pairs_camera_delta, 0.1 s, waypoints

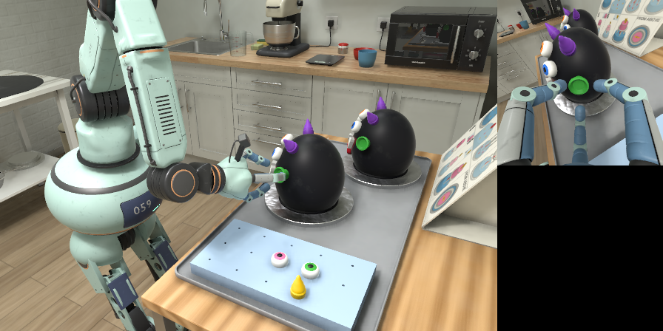R 48 23 862, 75 -3 66, 33 88 -34, 46, tips 0 -31 147, 27 16 146, -27 16 146. Base. Camera 561, -4 -88 -47

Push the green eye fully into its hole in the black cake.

position x=+11 y=+9 z=-31 rotation rx=-6.2 ry=-6.9 rz=+7.3 grip=+1 thumb thumb_x=+0 thumb_y=+0 thumb_z=+0 index index_x=+0 index_y=+0 index_z=+0 middle middle_x=-1 middle_y=+0 middle_z=+0 | base forward=+0 left=+0 turn_left=+0.0
